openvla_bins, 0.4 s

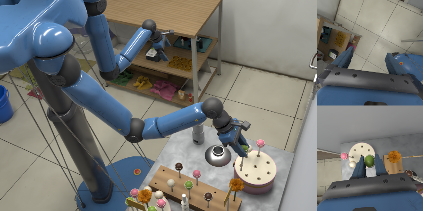R 318 166 1217, 59 71 40, -41 68 -60, 28. L 46 -307 1858, 42 47 78, -14 88 -45, 94. Base. Camera 1290, -11 -69 -72

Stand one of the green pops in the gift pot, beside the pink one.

191 99 141 124 116 116 72 128 128 128 128 128 128 255 128 128 128
